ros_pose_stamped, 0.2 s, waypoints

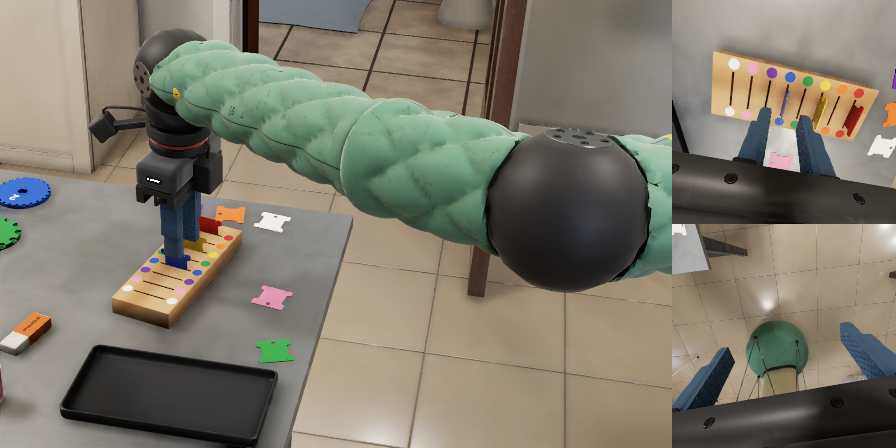R 610 -200 300, 0 0 -100, 0 -100 0, 110. L 898 146 63, 1 0 -100, -32 -95 0, 27. Camera 698 1195 772, 2 -84 -54, -100 -6 5
right_pose: {position: {x: 0.6103, y: -0.2004, z: 0.2998}, orientation: {x: 1.000, y: 0.000, z: -0.001, w: 0.000}}
right_gripper: {position: 0.1100}
left_pose: {position: {x: 0.8981, y: 0.1460, z: 0.0634}, orientation: {x: 0.987, y: -0.162, z: 0.003, w: 0.002}}
left_gripper: {position: 0.0273}

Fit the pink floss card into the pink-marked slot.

right_pose: {position: {x: 0.6100, y: -0.2003, z: 0.3000}, orientation: {x: 1.000, y: 0.000, z: -0.001, w: 0.001}}
left_pose: {position: {x: 0.8588, y: 0.1529, z: 0.0700}, orientation: {x: 0.987, y: -0.158, z: 0.003, w: 0.002}}
left_gripper: {position: 0.0383}
